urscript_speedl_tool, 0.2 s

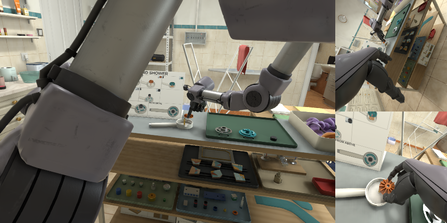R 133 381 1062, -32 94 8, 32 3 95, 26, tips 15 17 124, 23 71 126, 5 44 70, -11 40 63, -27 38 57. L -166 277 568, -18 95 27, -64 10 -76, 96, tips 15 12 123, 26 -105 124, 5 -106 125, -16 -106 122, -40 -102 103. Base. Camera 459, 1 33 94, 100 -3 0

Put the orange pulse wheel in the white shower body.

speedl(in_tool([0.044, -0.005, 0.028, 0.03, -0.01, -0.08]), a=5) # right
rq_move(225) # right
set_thumb([0.000, 0.000, 0.000]) # right
set_index([0.000, 0.000, 0.000]) # right
set_middle([0.000, 0.000, 0.000]) # right
set_ring([0.000, 0.000, 0.000]) # right
set_little([0.000, 0.000, 0.000]) # right
speedl(in_tool([0.000, 0.000, 0.000, 0.00, 0.00, 0.00]), a=5) # left
rq_move(0) # left
set_thumb([0.000, 0.000, 0.000]) # left
set_index([0.000, 0.000, 0.000]) # left
set_middle([0.000, 0.000, 0.000]) # left
set_ring([0.000, 0.000, 0.000]) # left
set_little([0.000, 0.000, 0.000]) # left
set_base([0.000, 0.000, 0.00])
